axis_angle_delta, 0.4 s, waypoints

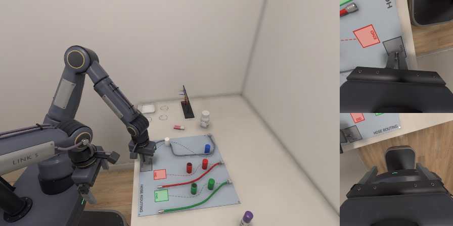R 306 40 181, 0 0 -100, 0 -100 0, 110. L 407 243 27, 0 0 -100, -97 23 0, 10. Camera 576 -258 713, -7 78 -62, 100 5 -4

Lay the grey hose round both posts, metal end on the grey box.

right position: 0.0 0.0 0.0; rotation: 0.76 -0.65 -0.06 0.1
left position: 0.0 -1.4 -1.3; rotation: -0.05 0.02 -1.00 0.4; gripper: 0.0
